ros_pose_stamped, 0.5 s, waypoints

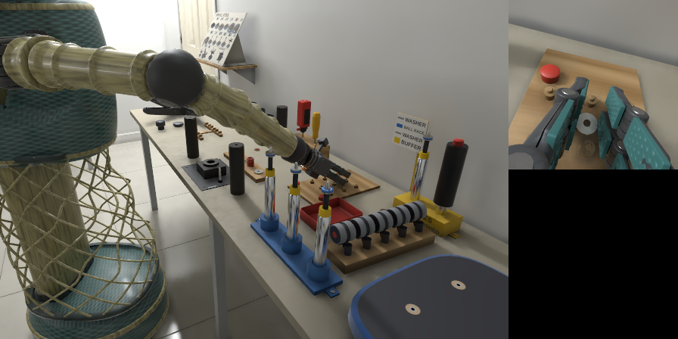R 984 -36 41, 75 37 -55, 44 -90 0, 23. Base. Camera 755 -1142 561, -6 91 -42, 100 6 0
pose: {position: {x: 0.9843, y: -0.0363, z: 0.0408}, orientation: {x: -0.857, y: -0.199, z: -0.463, w: 0.107}}
gripper: {position: 0.0228}
base: {forward: 0.0000, left: 0.0000, turn_left: 0.000}

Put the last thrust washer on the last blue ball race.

pose: {position: {x: 0.9814, y: -0.0553, z: 0.0827}, orientation: {x: -0.860, y: -0.187, z: -0.463, w: 0.102}}
gripper: {position: 0.0210}
